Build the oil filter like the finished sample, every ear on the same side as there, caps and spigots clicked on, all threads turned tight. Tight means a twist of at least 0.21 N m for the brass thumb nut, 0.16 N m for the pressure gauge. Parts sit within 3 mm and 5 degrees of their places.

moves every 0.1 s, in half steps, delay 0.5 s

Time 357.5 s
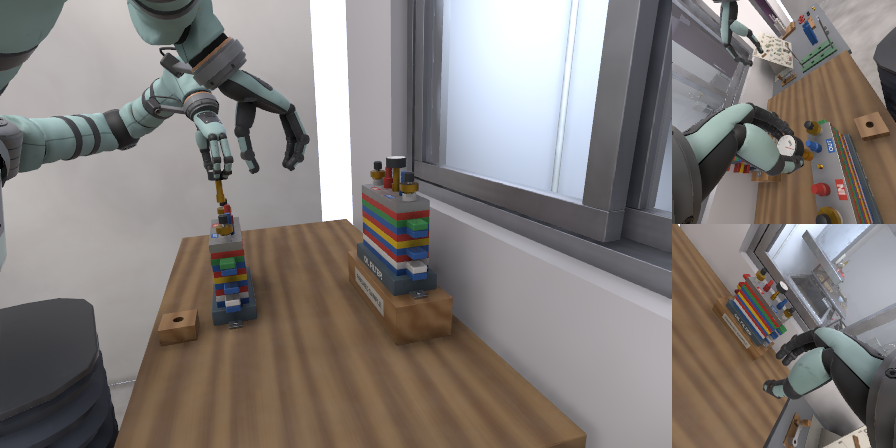C517 R478520381500600500590500544033t513516605i520562605m506562606e473473296 L442534440500600500430500571028t513482604i521443605m505440605e368513493

hold
Lt503482496
hold
hold
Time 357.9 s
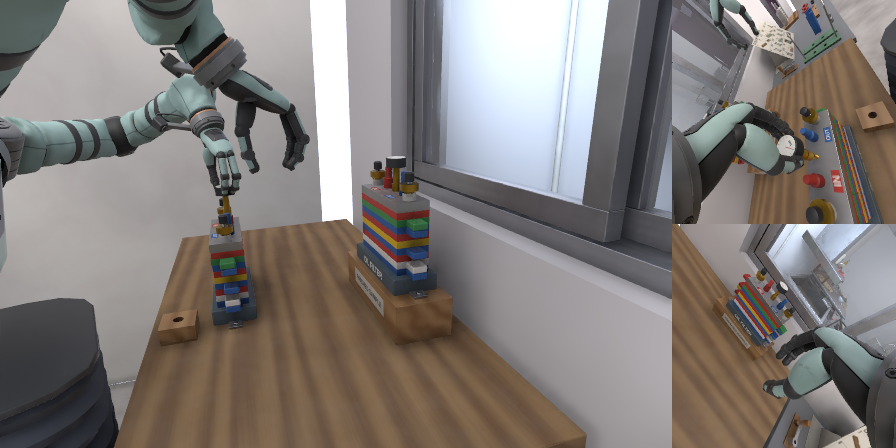C517 R478519381500600500590500544033t513516605i520562605m506562606e473473296 L443539441500600500429499570028t513482604i521443605m505440605e367514494

hold
hold
L499496499
hold
hold
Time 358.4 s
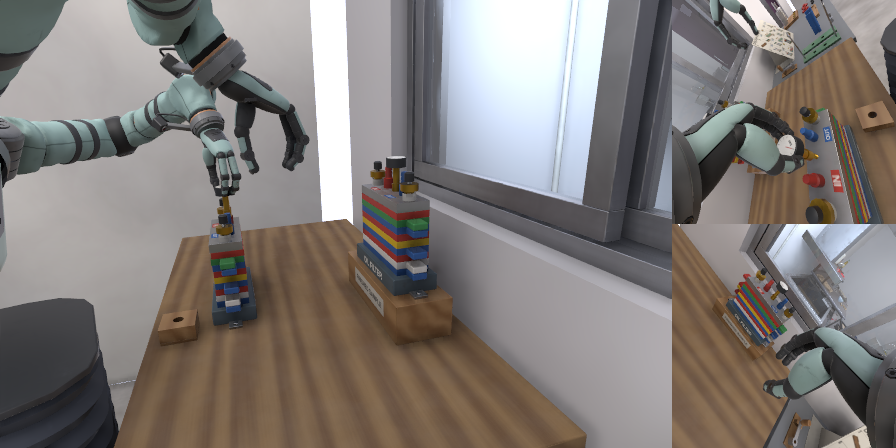C517 R478520380500600500590500544033t513516605i520562605m506562606e473473296 L443539441500600500429499570028t514482604i521443605m505441605e367514493

L497498497
L499502496
L497506494501500499500t500482496m500509498
L499506496
L499504499
L499504499
L499506499
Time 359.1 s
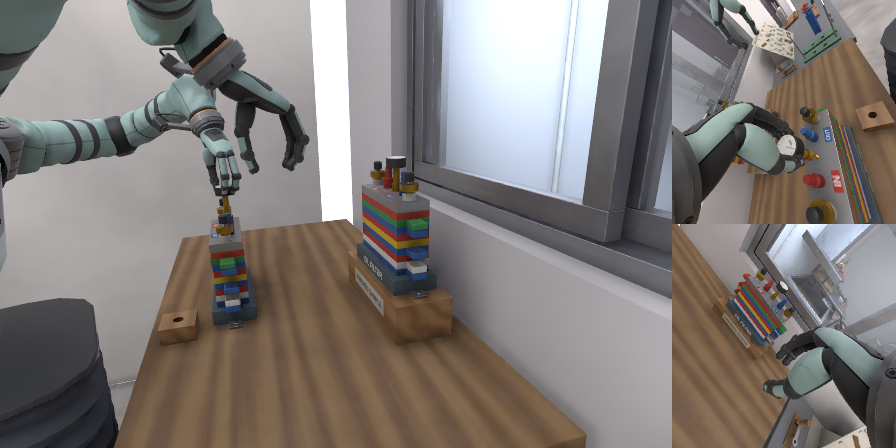C517 R478520380500600500590500544033t513516605i520562605m506562606e473473296 L443539440500600501429499570028t514482604i521443605m505441605e368515493

L499508499
L497508497
L497508497
L499506499
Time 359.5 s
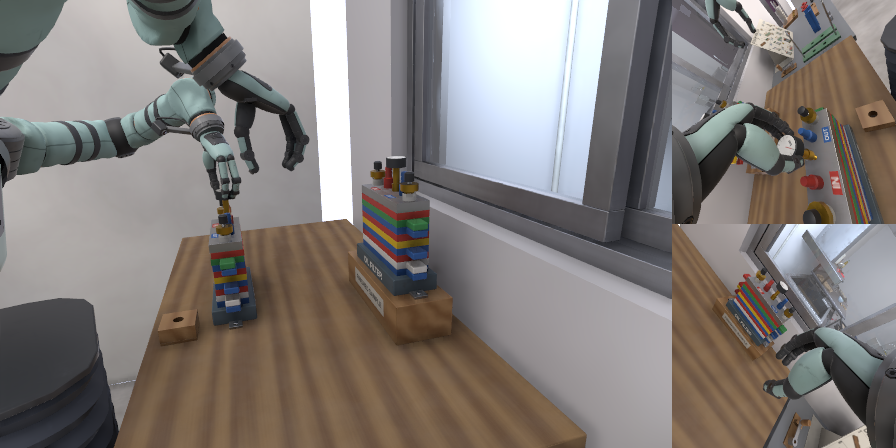C517 R478520380500600500590500544033t513516605i520562605m506562606e473473296 L443541440500600501429499570028t513482605i521443605m505440606e368515493

L497504500
hold
hold
hold
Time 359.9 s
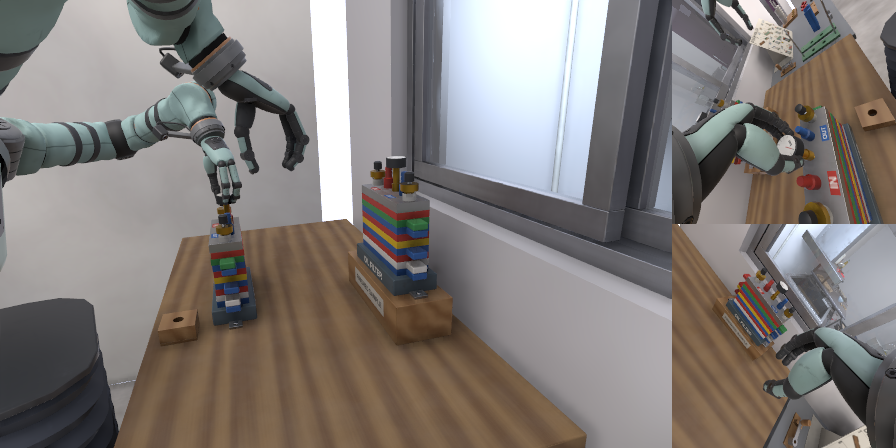C517 R478520380500600500590500544033t513516605i520562605m506562606e473473296 L443543440500600501429499570028t513482605i521443605m505440606e367517493

L499500499500512500500t502482495
L499500499500526500500
L497500500500538500500
L496500499500554500500
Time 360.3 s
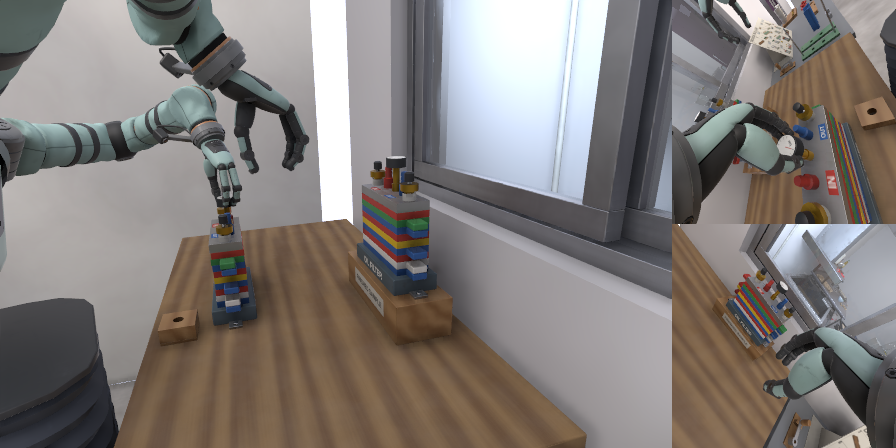C517 R478520380500600500590500544033t513516605i520562605m506562606e473473296 L443544440500600501429499570028t513482605i521443605m505440606e367517493

L496500499500578500500t501483496i498508498m500508497
L497500500500598500500
L497500500500606500500
L497500500500608500500
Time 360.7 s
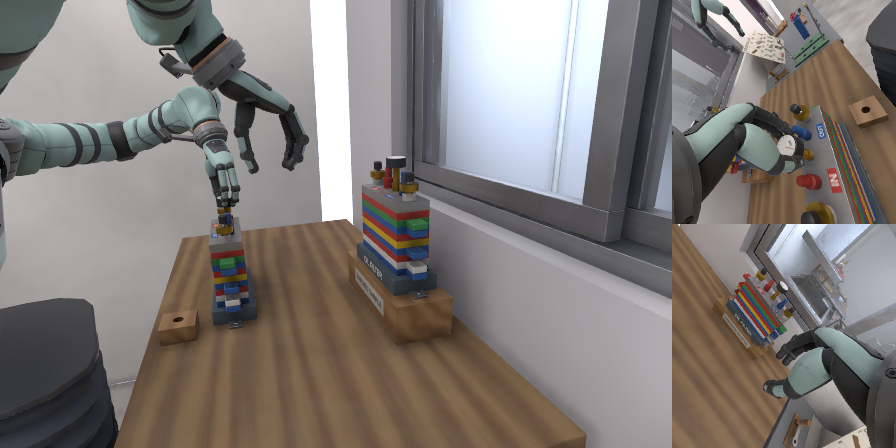C517 R478520381500600500590500544033t513516605i520562605m506562606e473473296 L443544440501600501442500581028t513482604i521443605m505441606e369517493

L497500500500610500500
L499500499500610500500
L499500499501610501500
L499498499503608500500
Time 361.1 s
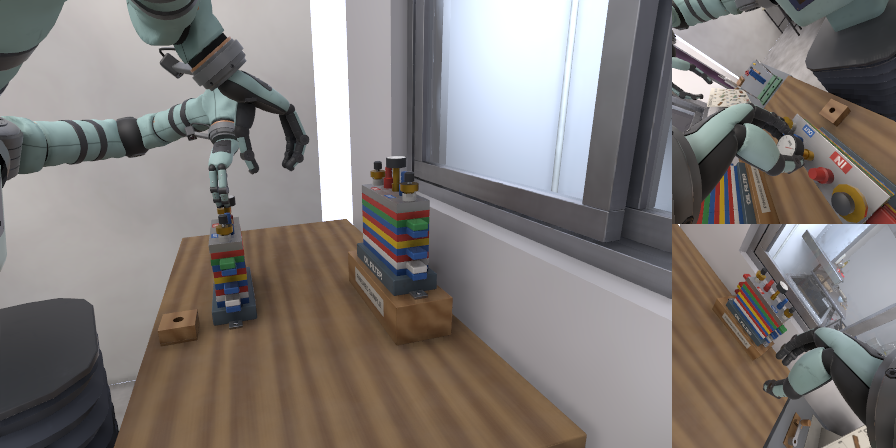C517 R478520381500600500590500544033t513516605i520562605m506562606e473473296 L443544440502600500506500600028t514483604i520443605m505441605e380513489

L499498499501608499500
L499500499500610500500
L499498499501610501500t498483496m500506498
L499498499501608501500
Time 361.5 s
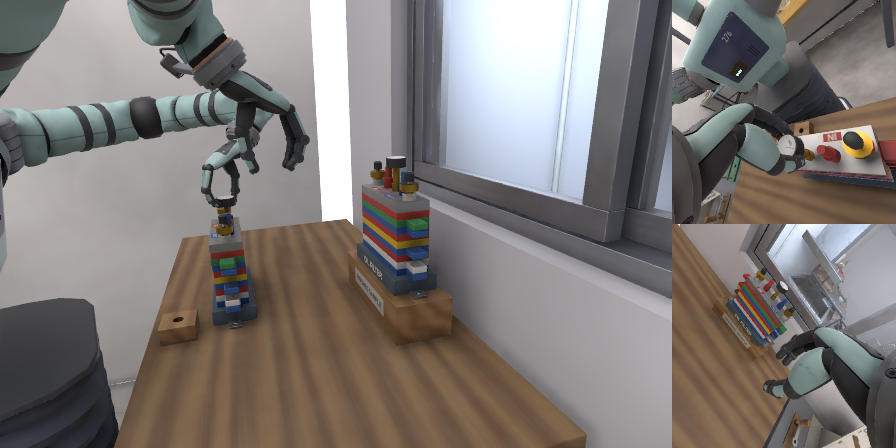C517 R478520381500600500590500544033t513516605i520562605m506562606e473473296 L443544441501600499577500564028t515483604i520443605m505441605e395500479

L500500497500608500500
L500498497500610500500
L497498497500610500500t496484496m500507498
L497500497500610500500
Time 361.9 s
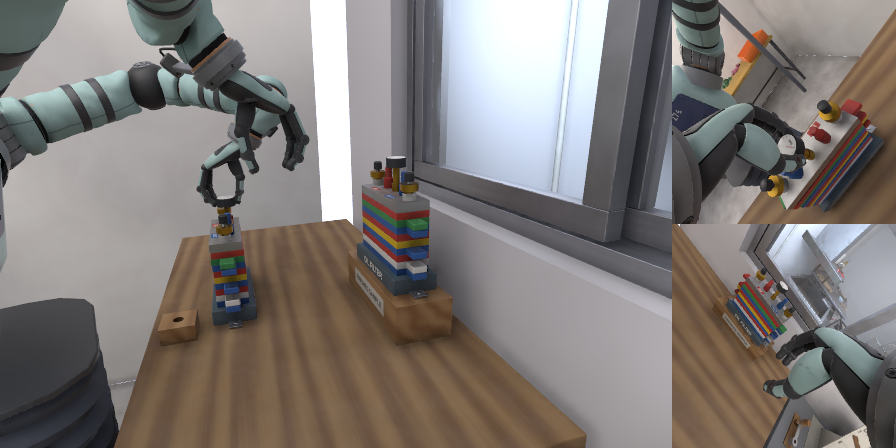C517 R478520380500600500590500544033t513516605i520562605m506562606e473473296 L443544441501600498599499487028t516483604i520443605m505441605e403485467

L497498497500610500500e470480518
L497498497500610500500
L496500496500608500500
L494500497500608500500
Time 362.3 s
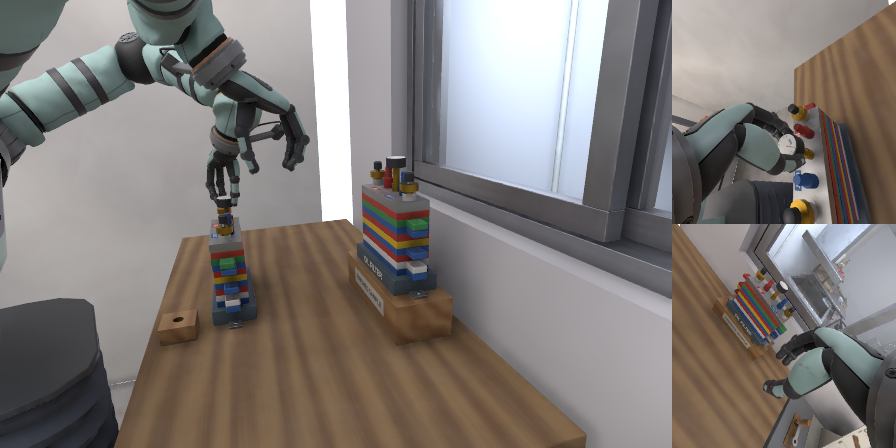C517 R478520380500600500590500544033t513516605i520562605m506562606e473473296 L444544441499600498559499419028t515482604i520442606m505441605e401474461

L494500497500610500500
L494500497500608500500
L494500497499608501500
L493500499499610501500i499509498m499509498
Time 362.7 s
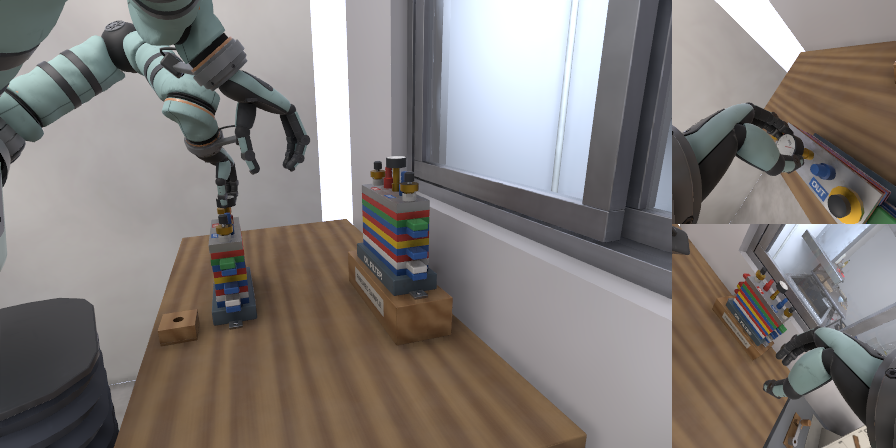C517 R478520380500600500590500544033t513516605i520562605m506562606e473473296 L444544440498600500481500402028t513482604i520442606m506440605e393469466

L494500500499610499500
L494500500499606499500
L494500500497586500500
L496500501497562500500t501488498i499506499m500507498
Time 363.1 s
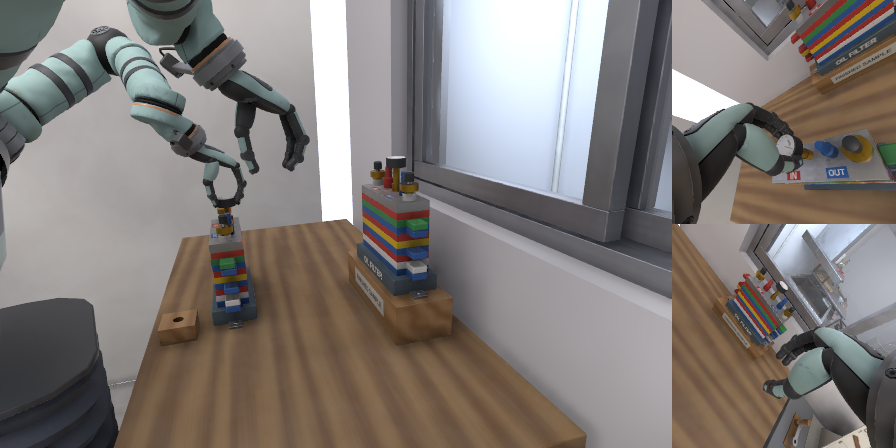C517 R478520380500600500590500544033t513516605i520562605m506562606e473473296 L444544440498600501415499447028t512481604i520442606m506439605e378472478

L497500503t500496499i500502499m500503499
L499500504499502499500t500501500i500499500m500499500
L499500504497486500500i500499500
L497500503499470501500t499501500i500498500m500498500
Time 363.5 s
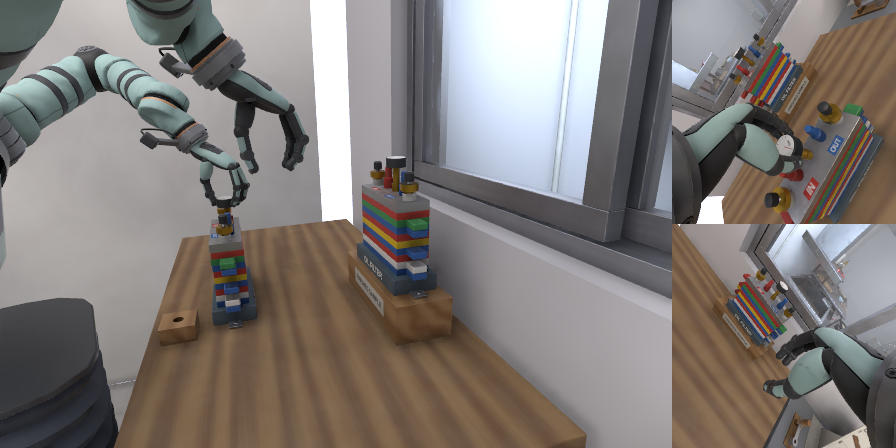C517 R477520380500600500590500544033t513516605i520562605m506562606e473473296 L443544440499600502402499519028t511482604i520442606m505439606e364478487

L496500501500438500500t499502500i500498500m500498500
L497498500500408500500t500506500i499494500m500495500
L499496499501394499500i499492499m500494499
L500496497501390499500i499493499m501496499e583462448
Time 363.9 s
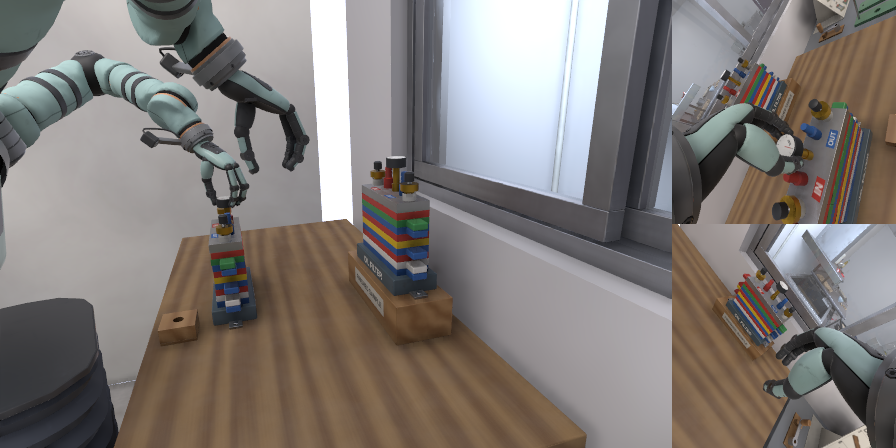C517 R478520380500600500590500544033t513516605i520562605m506562606e473473296 L443544440500600500404500527031t512483604i521441606m505438606e363479488

L500496497501388499500t501501500i500497500m501499500
L499496499501388501500i500501500
L499496499501390501500
L496498499501390501500
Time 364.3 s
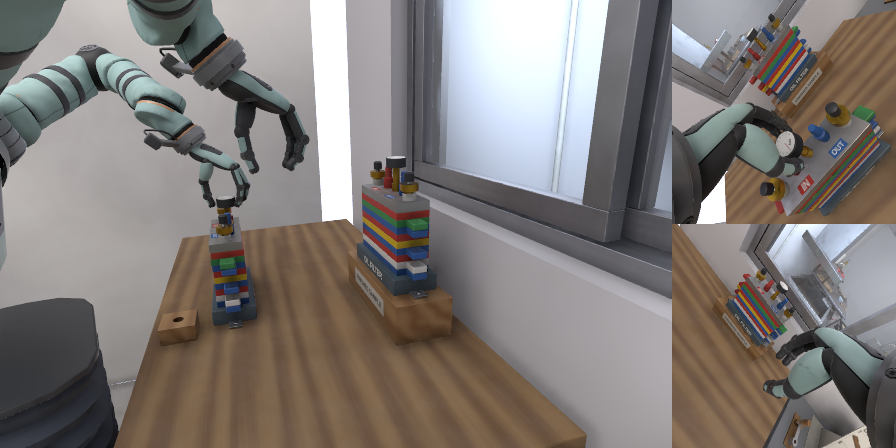C517 R478520381500600500590500544033t513516605i520562605m506562606e473473296 L443545441499600500406499467041t512488604i520434606m505433606e371475483

L496498499500390500500
L496498499500390500500
L497498500501392501500
L497498500500392500500
